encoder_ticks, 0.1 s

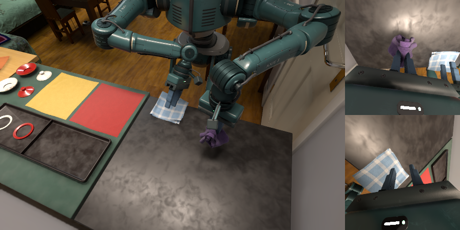R joints 89 9 -103 111 -126 99 34, 429 -9 836, 55 -20 -81, 76 -28 59, 37. L joints 104 31 -105 78 103 -86 24, 547 178 912, 0 0 -100, -34 -94 0, 11. Torso joints 304. Base. Camera 891 172 1414, -57 -22 -79, -30 95 -5
3056,2151,879,3315,611,3170,2431,37,3230,2404,858,2932,3221,1074,2325,11,304,0,0,2048

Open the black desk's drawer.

3056,2152,879,3316,610,3171,2432,37,3230,2405,858,2934,3220,1075,2324,6,304,-50,6,2102
